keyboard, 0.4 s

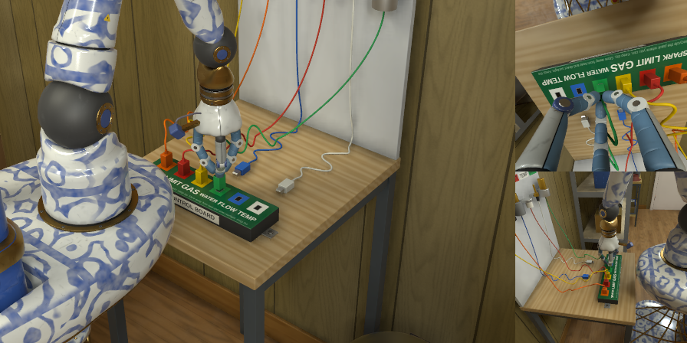R -73 892 1335, 0 100 1, -16 -1 99, 6, tips 0 -10 147, 9 5 147, -10 6 147. Camera 1717, 0 56 83, 100 0 0

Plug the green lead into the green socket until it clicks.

> f13 w1 k1 e2 x3 thumb 0 1 0 index -2 -1 0 middle 1 -1 0
